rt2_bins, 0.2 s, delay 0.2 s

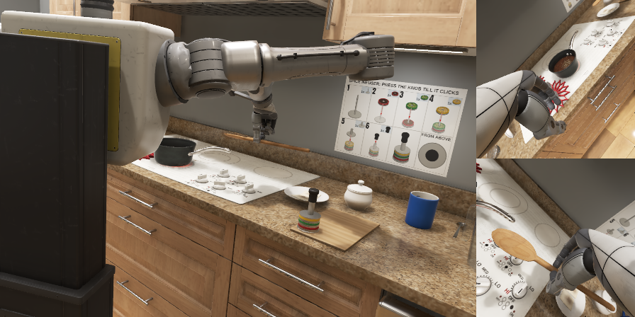R 529 -293 173, 0 -1 -100, 98 -21 0, 0, tips 18 39 122, 19 61 124, 7 49 68, -11 47 60. L 533 370 206, 0 0 -100, -70 71 0, 32, tips 15 -27 134, 25 -75 135, 7 -75 135, -12 -75 132. Base. Camera -700 -473 424, 95 19 -25, 22 -97 10

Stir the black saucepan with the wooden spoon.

0 128 126 127 128 128 128 255 128 128 128 128 128 128 128 128 128 128 128 128 128 126 128 128 128 128 177 128 128 128 128 128 128 128 128 128 128 128 128 128 130 129
